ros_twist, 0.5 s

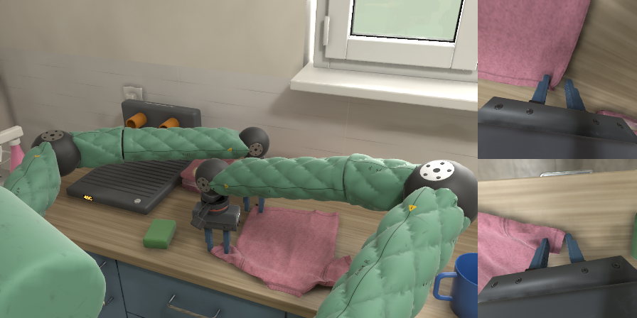R 670 55 15, 0 -1 -100, -20 98 -1, 32. L 872 40 14, 0 -1 -100, -19 98 -1, 31. Camera -114 -372 744, 80 37 -47, 41 -91 -2

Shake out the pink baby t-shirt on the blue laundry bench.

right_twist: {linear: {x: 0.001, y: -0.002, z: -0.001}, angular: {x: 0.01, y: 0.01, z: 0.00}}
right_gripper: {position: 0.020}
left_twist: {linear: {x: 0.001, y: -0.009, z: -0.001}, angular: {x: 0.01, y: 0.00, z: 0.00}}
left_gripper: {position: 0.019}
